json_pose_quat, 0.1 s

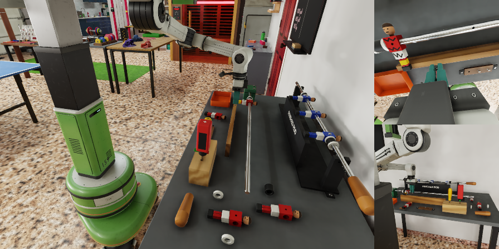R 681 237 935, 0 1 -100, 0 -100 -1, 8. Base. Camera 693 -782 1366, -23 83 -50, 96 26 0
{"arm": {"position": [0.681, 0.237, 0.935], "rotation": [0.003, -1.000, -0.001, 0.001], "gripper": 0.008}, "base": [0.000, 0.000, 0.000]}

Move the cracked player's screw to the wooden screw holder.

{"arm": {"position": [0.648, 0.196, 0.920], "rotation": [0.002, -1.000, -0.001, 0.002], "gripper": 0.005}}
